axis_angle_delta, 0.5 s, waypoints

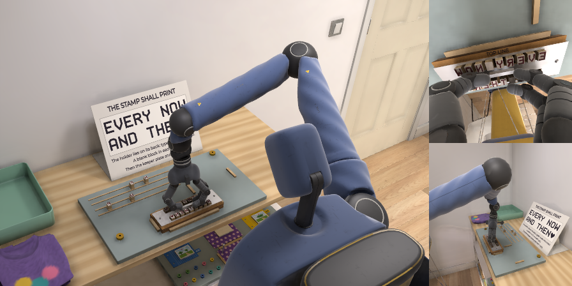R 608 -31 61, -18 -4 -98, -21 -97 8, 36, tips 0 -30 159, 15 33 162, -15 23 158. Base. Camera -498 650 1310, 66 -46 -60, -54 -84 6

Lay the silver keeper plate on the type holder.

position: 0.0 0.0 -0.3; gripper: 2.2; thumb: 0.0 0.7 -0.3; index: 0.0 -1.0 -0.4; middle: 0.0 0.0 0.0
base: 0.0 0.0 0.0
